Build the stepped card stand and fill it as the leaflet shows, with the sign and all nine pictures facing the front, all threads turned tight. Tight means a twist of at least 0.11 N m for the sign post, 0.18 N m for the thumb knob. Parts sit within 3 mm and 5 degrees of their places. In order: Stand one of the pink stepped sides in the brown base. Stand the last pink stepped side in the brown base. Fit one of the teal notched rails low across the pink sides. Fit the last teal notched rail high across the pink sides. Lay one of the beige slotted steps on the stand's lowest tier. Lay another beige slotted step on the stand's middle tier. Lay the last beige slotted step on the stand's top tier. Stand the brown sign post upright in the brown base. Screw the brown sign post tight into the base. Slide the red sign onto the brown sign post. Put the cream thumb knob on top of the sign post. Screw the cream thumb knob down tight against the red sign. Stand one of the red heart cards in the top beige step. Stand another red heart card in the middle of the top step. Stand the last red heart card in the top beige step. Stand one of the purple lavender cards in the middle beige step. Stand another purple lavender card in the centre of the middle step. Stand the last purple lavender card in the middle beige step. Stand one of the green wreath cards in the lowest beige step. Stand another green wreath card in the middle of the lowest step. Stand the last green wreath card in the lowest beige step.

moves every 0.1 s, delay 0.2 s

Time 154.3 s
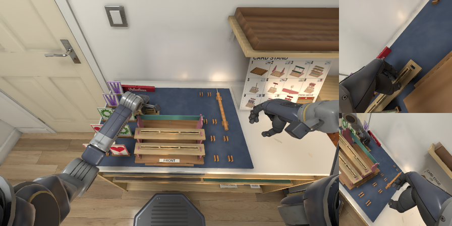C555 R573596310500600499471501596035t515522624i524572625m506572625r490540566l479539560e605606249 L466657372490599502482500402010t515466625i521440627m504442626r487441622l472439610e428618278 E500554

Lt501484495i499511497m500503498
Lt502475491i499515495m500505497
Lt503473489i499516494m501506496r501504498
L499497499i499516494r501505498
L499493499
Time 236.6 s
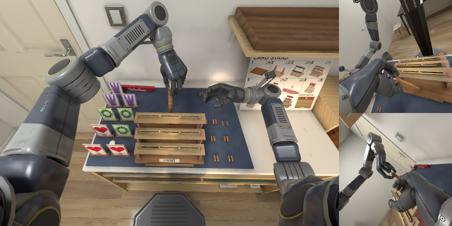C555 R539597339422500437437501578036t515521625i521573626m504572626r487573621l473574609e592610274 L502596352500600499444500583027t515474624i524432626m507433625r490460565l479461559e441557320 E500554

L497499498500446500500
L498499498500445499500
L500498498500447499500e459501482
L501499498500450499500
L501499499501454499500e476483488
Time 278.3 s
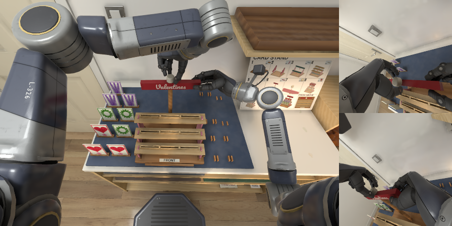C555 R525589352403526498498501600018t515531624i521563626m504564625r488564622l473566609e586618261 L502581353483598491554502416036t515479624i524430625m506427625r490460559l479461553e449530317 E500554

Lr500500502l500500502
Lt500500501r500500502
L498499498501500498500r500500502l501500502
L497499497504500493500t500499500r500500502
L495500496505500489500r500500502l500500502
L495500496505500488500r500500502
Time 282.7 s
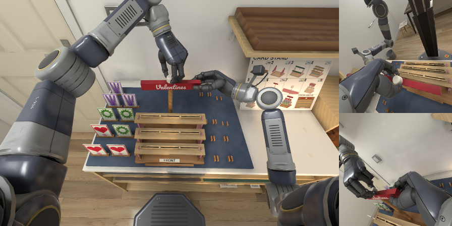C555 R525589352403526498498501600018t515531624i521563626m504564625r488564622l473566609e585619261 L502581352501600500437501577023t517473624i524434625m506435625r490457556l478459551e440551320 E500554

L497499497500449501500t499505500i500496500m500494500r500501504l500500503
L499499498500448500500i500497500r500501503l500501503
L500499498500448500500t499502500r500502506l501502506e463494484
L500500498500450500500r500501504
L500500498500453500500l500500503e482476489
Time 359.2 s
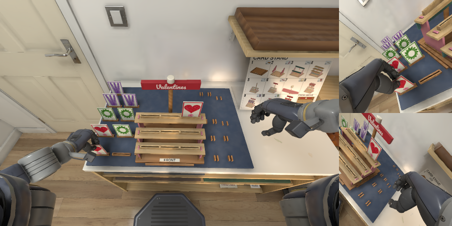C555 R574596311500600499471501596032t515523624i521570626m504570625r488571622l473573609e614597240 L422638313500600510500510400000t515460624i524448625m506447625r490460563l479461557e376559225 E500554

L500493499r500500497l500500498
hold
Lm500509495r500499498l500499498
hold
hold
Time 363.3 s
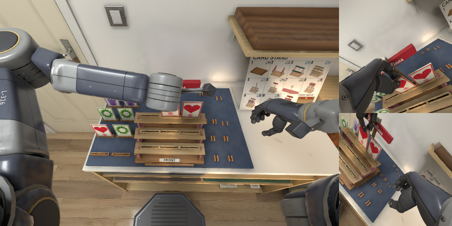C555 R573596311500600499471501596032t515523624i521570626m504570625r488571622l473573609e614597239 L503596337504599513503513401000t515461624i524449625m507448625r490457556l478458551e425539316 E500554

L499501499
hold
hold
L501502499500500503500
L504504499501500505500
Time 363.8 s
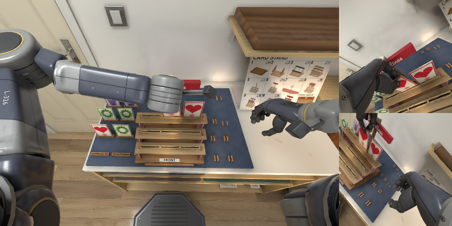C555 R573596311500600499471501596032t515523624i521570626m504570625r488571622l473573609e614597239 L503596337503599513503513401000t515461624i524449625m507448625r490457556l478458551e425540317 E500554

L504506499e511498503
L502508498e506499501
Le502502501
hold
hold
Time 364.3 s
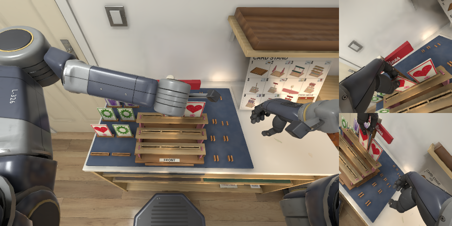C555 R573596311500600499471501596032t515523624i521570626m504570625r488571622l473573609e614597240 L504599337499599514503514401000t514460624i524449625m507447625r490457556l478458551e429539318 E500554

hold
hold
L500495499t505482493m498510495
L500490499
L499486499
L499486499
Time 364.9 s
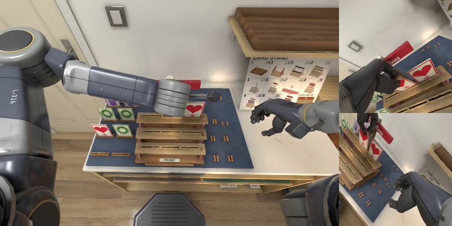C555 R573596311500600499471501596032t515523624i521570626m504570625r488571622l473573609e613597239 L505598337499599514503514401000t514460624i524448625m507447625r490457556l478458551e429539318 E500554

L499491499
hold
hold
hold
hold
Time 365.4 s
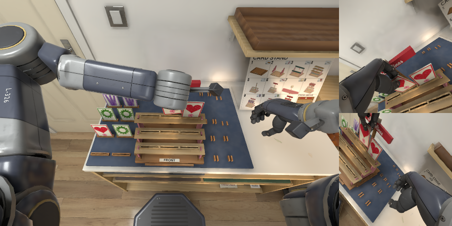C555 R573596311500600499471501596032t515523624i521570626m504570625r488571622l473573609e613597239 L505593337499599514503514401000t514461624i524448625m506447625r490457556l478458551e429537317 E500554

L499502498500500503500
L499504499500501506500e510495501
L500504499500501506500
L500503499500501506500
hold
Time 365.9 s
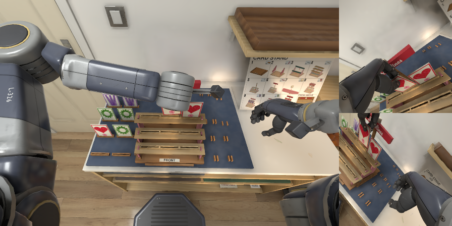C555 R573596311500600499471501596032t515523624i521570626m504570625r488571622l473573609e614597239 L504594337494599514501514401000t514461624i524448625m506447625r490457556l478458551e431536317 E500554

hold
Li496511496m500510494
hold
hold
hold
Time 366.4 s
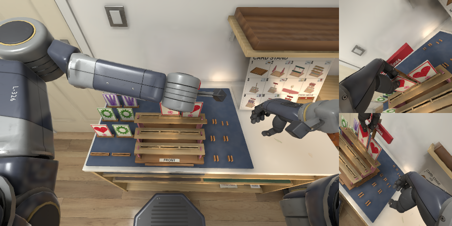C555 R573596311500600499471501596032t515523624i521570626m504570625r488571622l473573609e613597239 L504595337489598514500514401000t514461624i524448626m506447625r490457556l478458551e433536318 E500554

hold
L499501499
L498502499500500499500
L498504498
L498505498
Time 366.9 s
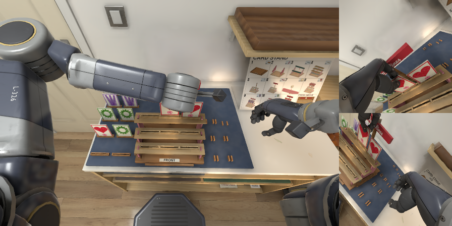C555 R573596311500600499471501596032t515523624i521570626m504570625r488571622l473573609e613597239 L504595337489598514500514401000t514461624i523448626m507448625r490457556l478458551e433536318 E500554

L499506499
L500505499500500501500
hold
L499500499
hold
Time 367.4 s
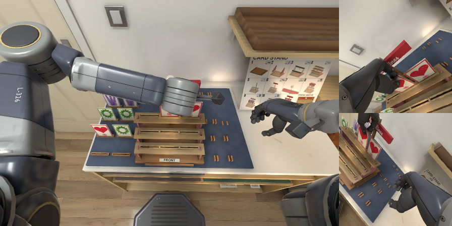C555 R573596311500600499471501596032t515523624i521570626m504570625r488571622l473573609e613597239 L504598337489598513500514401000t514461624i523448626m507448625r490457556l478458551e434538318 E500554

hold
hold
L501502499500500503500
L503504499500500505500
L503505499501500503500
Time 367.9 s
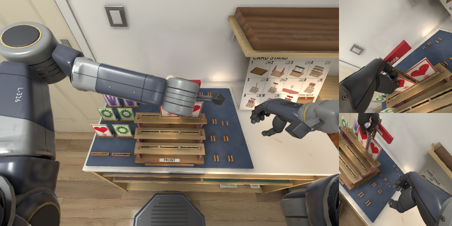C555 R573596311500600499471501596032t515523624i521570626m504570625r488571622l473573609e614597239 L504598337489598513500514401000t514461624i523448626m507448625r490457556l478458551e434538318 E500554

L501505498
L499503498
hold
hold
hold
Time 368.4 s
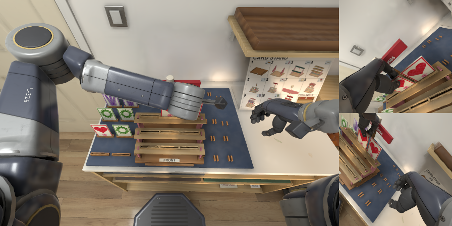C555 R573596311500600499471501596032t515523624i521570626m504570625r488571622l473573609e613597239 L505601337485598514499514401000t514461624i523448626m507448625r490457556l478458551e438539319 E500554

Lt504486495i499508497m499507497
Lt501495499i500503499m499502499
Lt500501500i500499500m500499500
Lt500502500i500498500m500498500
Lt500503499i500496500m500497499
Lt500504500i500495500m500496500
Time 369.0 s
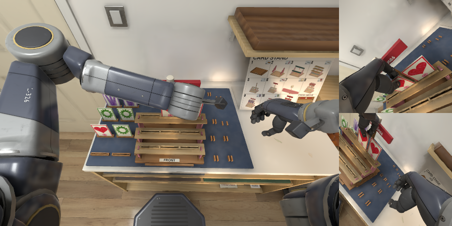C555 R573596311500600499471501596032t515523624i521570626m504570625r488571622l473573609e613597239 L505601337485598514499514401000t514462624i523448626m507447625r490457556l478458551e438539319 E500554

Lt501505500i499493500m500494500r500502504l501502502
Lt501502501i500495500r500501503l500501503
Lr500502506l500502505
Lr500500504
Lr500500504l500500502
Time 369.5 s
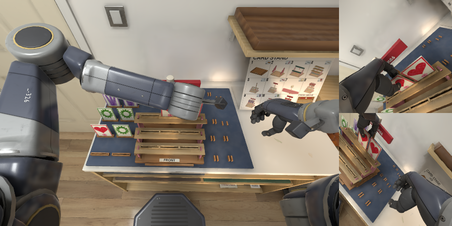C555 R573596311500600499471501596032t515523624i521570626m504570625r488571622l473573609e613597239 L505601337485598514499514401012t515467624i523440626m507440625r490458559l478459553e438539319 E500554

Lr500500502l501500502
Lr500500502
Lr500500502l500500502
Ll500500502
L499499499r500501501
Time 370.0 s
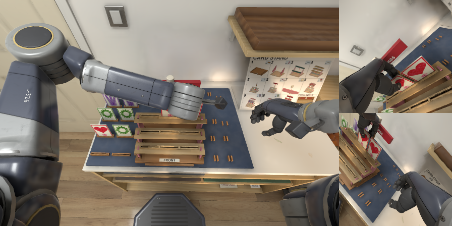C555 R573596311500600499471501596032t515523624i521570626m504570625r488571622l473573609e613597239 L505601337485598514499514401013t515467625i523439626m507439625r490459565l479461558e438539319 E500554

L499494499
L499488498t500501500i500499500m499499501e499491498
L497479496e497486496
L493472493m500499500e492485495
L479474486500500499500e478487492
L464483480499500498500e463490488
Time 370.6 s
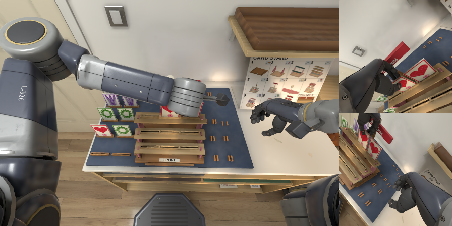C555 R573596311500600499471501596032t515523624i521570626m504570625r488571622l473573609e613597239 L505595336485598514499514401014t515468625i523439626m506438626r490460566l478461560e437535318 E500554

L454496483499500498500e451498485
L449506490499500497500e444506479
L448513496499501497500e439510471
L450515500499501497500e439512463
L450517501499501497500e441518455
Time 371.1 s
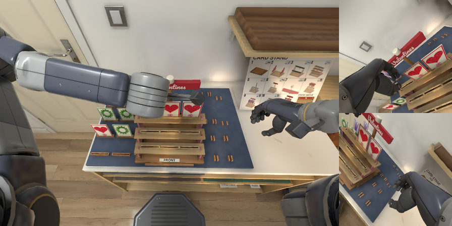C555 R573596311500600499471501596032t515523624i521570626m504570625r488571622l473573609e614597240 L486589329488598513500514401015t515468625i523438626m507438625r490460566l478461560e415532311 E500554

L450518502499500497500e443526448
L451518503499500497500e449525441
L451519503499500497500e458520435
L451520503500500497500e469515433
L453521504500500497500e477512436
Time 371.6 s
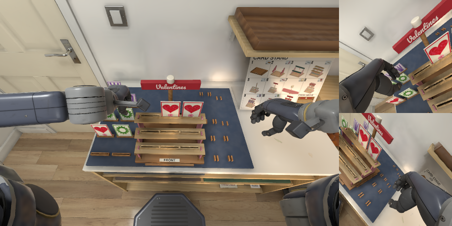C555 R573596311500600499471501596032t515523624i521570626m504570625r488571622l473573609e614597239 L459599331495599511499511401015t515468625i523438626m507438625r490460566l478461560e384543284 E500554

L454523504e487511445
L455526503500500499500e492509452
L458529503500500499500
L462531504500500499500
L472533503500500499500
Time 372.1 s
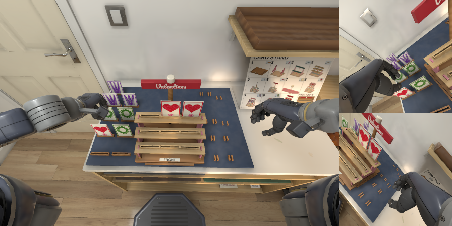C555 R573595311500600499471501596032t515523624i521570626m504570625r488571622l473573609e614596240 L434612333499599511499511401015t515468625i523438626m507438625r490460566l478461560e373549252 E500554

L483531503
L492523502
L498515500
L501507499
hold
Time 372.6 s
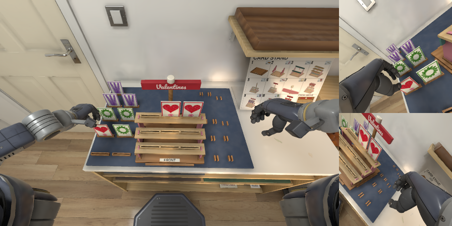C555 R574595311500600499471501596032t515523624i521570626m504570625r488571622l473573609e614597240 L420629335500599510499510401015t515468625i523438626m507438625r490460566l478461560e373559244 E500554

hold
hold
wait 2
L500502500
L499507500
L499513500
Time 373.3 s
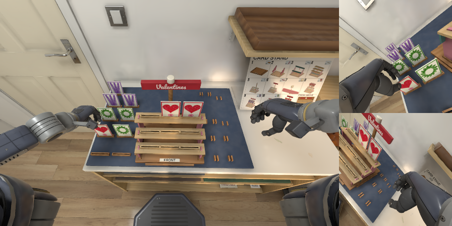C555 R574596311500600499471501596032t515523624i521570626m504570625r488571622l473573609e614597240 L420631336500599510499510401015t515468625i523438626m507438625r490460566l478461560e373561244 E500554

L500516501499499500500t500495500i500506500m500504500
L500514501t500494500i500507500m500505500e501510504
L500509500t500494500i500507499m500505500e501506502
L500504499t500495500i500507499m500505500e500503499
Lt500495500m500505500e500501500
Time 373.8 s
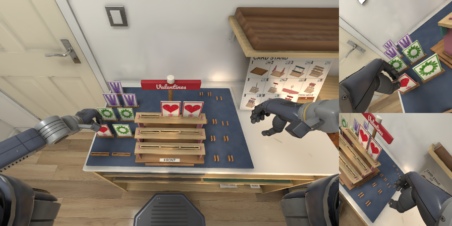C555 R574595311500600499471501596032t515523624i521570626m504570625r488571622l473573609e614597240 L420638336500600509499509400005t515463625i523444626m507442625r490460566l478461560e374566245 E500554

Lt500500499i500501500m500505500
Lt501491497i499504498m499502498l501500499
Lt502483494i498507497m499505497r500500497l501500497
L500499499t502477491i497510496m499507495
L500494499r500500497l500500497
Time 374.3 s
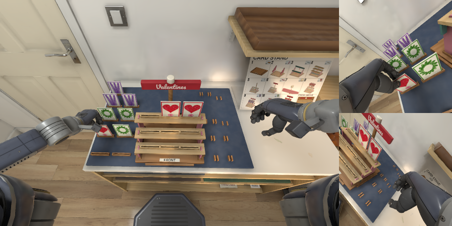C555 R574595311500600499471501596032t515523624i521570626m504570625r488571622l473573609e614597240 L420638336500600509500509400000t515461625i524447626m506446625r490460566l479461559e374567245 E500554

L500490499i497511495m499509495r500500497l500500498
L501488499t503481492l501500498
L501489499r500500497l501499498
L500493499
Lr500499497l500500498
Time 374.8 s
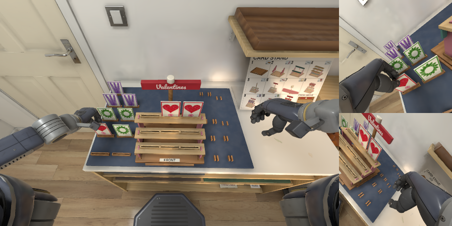C555 R574595311500600499471501596032t515523624i521570626m504570625r488571622l473573609e614597240 L420634336500600510500510400000t514459624i522447625m506446625r490460561l479460555e374564245 E500554

hold
Ll500500498
hold
Lt503481492r499499499l500499499
L501499499
L502495497
L504490495t502481492r500499499l500499499
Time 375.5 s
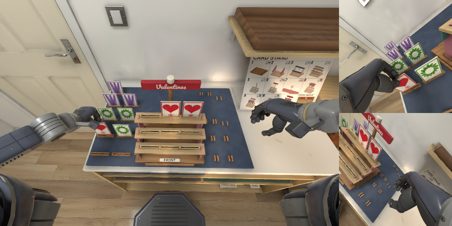C555 R574595311500600499471501596032t515523624i521570626m504570625r488571622l473573609e614597240 L420633336500600509500509400000t514459624i522447625m506446625r490459557l479459552e374563245 E500554

L507481491501500499500
L512473487e498482493
L518466486500500499500e498478498
L524462487500500498500e499477504
L529461490e500479512
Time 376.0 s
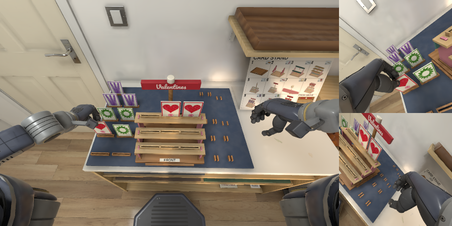C555 R574595311500600499471501596032t515523624i521570626m504570625r488571622l473573609e614597240 L425623332501599510500510401000t514459624i522447625m506446625r490458556l478458551e373558242 E500554

L533463494500500499500e500480524
L536466497
L539468500500501499500
L541471502e510483550
L542473503500500498500e517481554
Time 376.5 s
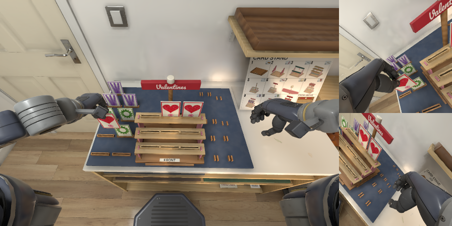C555 R574596311500600499471501596032t515523624i521570626m504570625r488571622l473573609e614597240 L442604329503599511500511401000t514459624i522447625m506446625r490458556l478458551e373547252 E500554

L544475504e520494558
L544478506501500499500e526502560
L545482508501500499500e532495557
L544487510500500498500e536490549
L535499511
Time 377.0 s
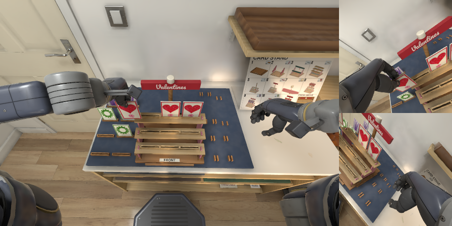C555 R574596311500600499471501596032t515523624i521570626m504570625r488571622l473573609e614597240 L466590332506599511500511401000t514459624i522447625m506446625r490458556l478458551e383542282 E500554

L523511511501500499500
L510514509501500499500
L501511505
L498505501
L499501499
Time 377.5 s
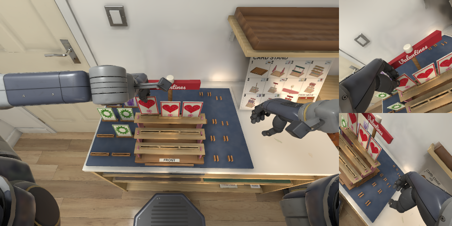C555 R573596311500600499471501596032t515523624i521570626m504570625r488571622l473573609e613597239 L480592337507599512500512401000t514459624i522447625m506446625r490458556l478458551e397541300 E500554

hold
hold
hold
hold
hold
L499502499500499500500
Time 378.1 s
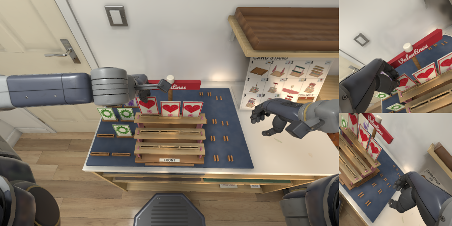C555 R573596311500600499471501596032t515523624i521570626m504570625r488571622l473573609e614597239 L480593338508599512500512401000t514459624i522447625m506446625r490458556l478458551e397542300 E500554

L499505499500498499500
L499507499
L499506499
L499505499500500501500
L500505498500500502500
hold
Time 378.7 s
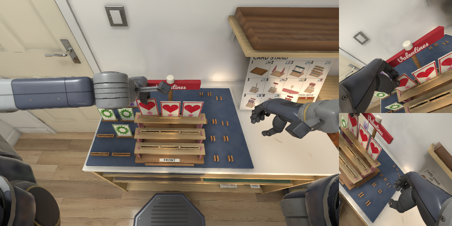C555 R573596311500600499471501596032t515523624i521570626m504570625r488571622l473573609e614597239 L479596338508599512502512401000t514459624i522447625m506446625r490458556l478458551e397544300 E500554

hold
hold
L502501499500500503500
L504503499500500505500e512493510
L503505499e510496507
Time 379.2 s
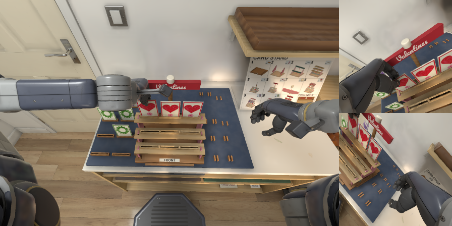C555 R573596311500600499471501596032t515523624i521570626m504570625r488571622l473573609e614597239 L479597338507599512502512401000t514459624i522447625m506446625r490458556l478458551e398544301 E500554

L502505499
L500503499501500500500
hold
hold
hold
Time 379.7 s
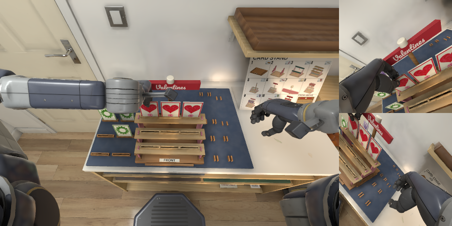C555 R573596311500600499471501596032t515523624i521570626m504570625r488571622l473573609e613597239 L481599338502599512501512401000t514459624i522447625m506446625r490458556l478458551e401543304 E500554

Lt501486495i499509497m500506497
Lt500495498i500503499m500502499
Lt500501500i500499500m500499500
Lt500502500i500498500m500498500
Lt500503500i500497500m500497500
Lt500504500i500496500m500496500
Lt501505500i500495500m500496500r500500503l500502504
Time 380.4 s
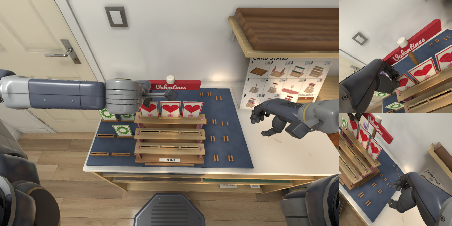C555 R573596311500600499471501596032t515523624i521570626m504570625r488571622l473573609e613597239 L481600338502599512501512401002t514461624i523445626m506444625r490458556l478458551e402543304 E500554

L499499498r500501504l500501503
Lr500502507l501502506
Lr500500504l501500503
Lr500500503l500500503
Li501500500r500500502l500500502
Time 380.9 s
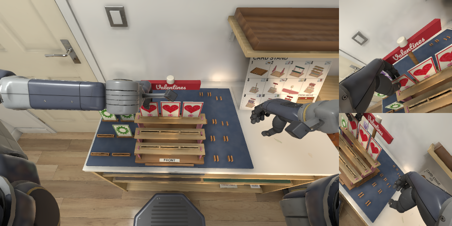C555 R573596311500600499471501596032t515523624i521570626m504570625r488571622l473573609e613597239 L481600338502599512501512401012t515467624i523440626m506440625r490459561l478460555e401543304 E500554

Lr500500502
Lr500500502
Ll501500501
Lr500501501
L500499499502501500500
L500498498505501501500
L500498498506501501500
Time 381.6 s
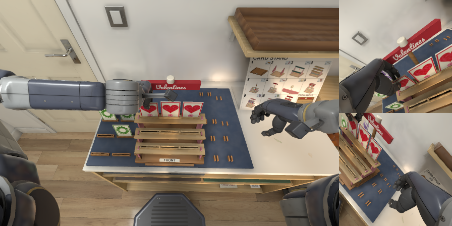C555 R573596311500600499471501596032t515523624i521570626m504570625r488571622l473573609e613597239 L481600338502599513501513401012t515467624i524440626m506440625r490459566l479460559e401543304 E500554

L500498498505502501500
L499498498503501501500
hold
hold
Lt500496500i500505500m500503501
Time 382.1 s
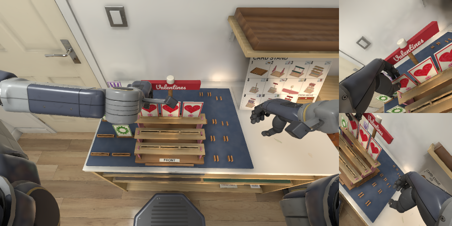C555 R573596311500600499471501596032t515523624i521570626m504570625r488571622l473573609e613597239 L481599338501598521499521402012t515467624i524440626m506440625r490460566l479460559e402543305 E500554

Lt500495500i500506500m500504501
Li500506500m500505500
Lt500496500i500506499m500506499
Lt500496500m500506499
Lt500499499i499502499m500500499
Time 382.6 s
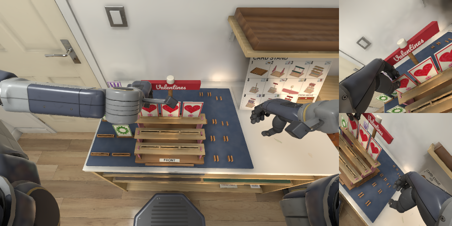C555 R573596311500600499471501596032t515523624i521570626m504570625r488571622l473573609e613597239 L481599338501598521499521402002t515462624i524446626m506444625r490460566l479460559e402543305 E500554

Lt501494498i498503499m500500499r500500499
Lt501490496i498505498m500503498r500500497l500500497
Lt502489496
Li499506498m500505498r500500497
Lt501490497r500500497l501500498
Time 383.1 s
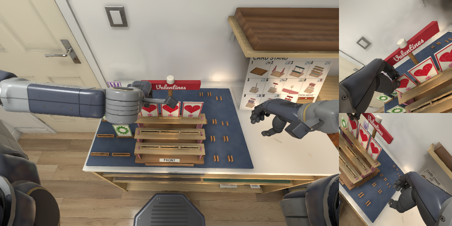C555 R573596311500600499471501596032t515523624i521570626m504570625r488571622l473573609e613597239 L481599338501598521499521402000t515461624i524447625m506446625r490460564l479460557e402543305 E500554

Ll501499498
Lr500500497l500499498
hold
Lr500499497l500500498
Lt501492497i499504498m500503498
Lt500497499i500501499m500501499r500500501l501500500
Lt500501500i500499500m500499500l500500501
Lt500502500i500498500m500498500
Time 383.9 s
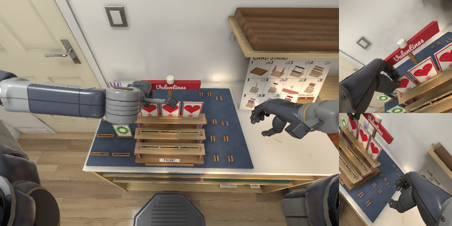C555 R573596311500600499471501596032t515523624i521570626m504570625r488571622l473573609e613597239 L481599338501598521499521402000t515461624i524447625m507446625r490459558l479459553e402543305 E500554

Lt500503500i500497500m500497500
Lt500504500i500496500m500496500
Lt500504500i500494500m500496500r500500502l500500502
Lm500497500l500500503
Lr500500502
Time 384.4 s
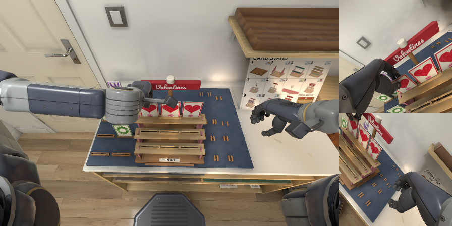C555 R573596311500600499471501596032t515523624i521570626m504570625r488571622l473573609e613597239 L481599338501598521499521402008t515465624i524443625m507442625r490460560l478459554e402543305 E500554

Li499499500r500500502l500500502
Lr500500502l500500502
Lr500500502
Lr500500502
Lr500500502l501501502
